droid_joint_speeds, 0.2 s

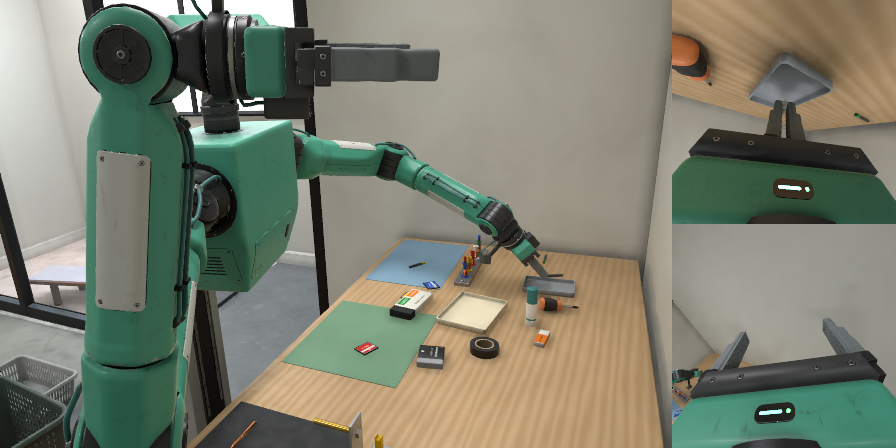R joints 43 61 31 112 -99 83 5, 484 -532 634, 96 27 -7, 27 -96 -5, 110. L joints 71 56 -92 88 42 -50 -112, 730 419 49, 61 15 -77, -24 97 -1, 7. Torso joints 651. Base. Camera 532 -966 641, -24 92 -31, 97 24 -6

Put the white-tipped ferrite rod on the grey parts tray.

[0.00, 0.00, 0.00, 0.00, 0.00, 0.00, 0.00, 0.00, -0.10, -0.05, -0.01, -0.12, -0.07, 0.11, 0.03, 1.00, 0.000, 0.000, 0.000, 0.00]
